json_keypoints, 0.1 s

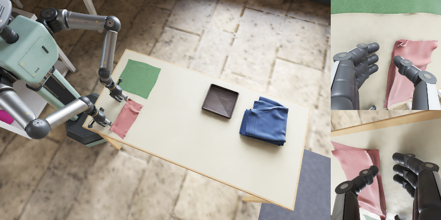R 504 -93 30, 33 -1 -94, -94 2 -33, 26, tips 0 -23 145, 23 21 146, 0 21 146, -23 20 146. L 508 118 29, 33 -1 -95, 95 0 33, 26, tips 0 22 145, 23 -20 146, 0 -21 146, -23 -21 147. Base. Camera 1118 -328 1443, -19 33 -93, 90 43 -3
{"right": {"points": [464.5, -91.9, 143.3, 525.3, -93.3, 37.4, 482.2, -92.6, 22.5], "thumb": [0.0, -22.6, 144.8], "index": [23.0, 20.5, 146.1], "middle": [0.0, 20.8, 146.5], "ring": [-23.0, 20.4, 146.0]}, "left": {"points": [469.0, 119.4, 142.6, 529.7, 118.3, 36.6, 486.5, 118.4, 21.7], "thumb": [0.0, 22.4, 144.6], "index": [23.0, -20.5, 146.5], "middle": [0.0, -21.1, 146.2], "ring": [-23.0, -20.9, 146.7]}, "base": [0.0, 0.0, 0.000]}

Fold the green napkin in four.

{"right": {"points": [460.1, -92.1, 146.0, 512.7, -93.6, 35.7, 467.7, -92.9, 24.0], "thumb": [0.0, -22.9, 144.6], "index": [23.0, 20.6, 146.1], "middle": [0.0, 21.5, 146.4], "ring": [-23.0, 20.5, 145.9]}, "left": {"points": [465.6, 119.3, 145.4, 518.0, 118.1, 35.0, 473.0, 118.1, 23.4], "thumb": [0.0, 22.9, 144.4], "index": [23.0, -20.7, 146.5], "middle": [0.0, -21.2, 146.2], "ring": [-23.0, -21.3, 146.7]}, "base": [0.1, 0.2, 0.000]}
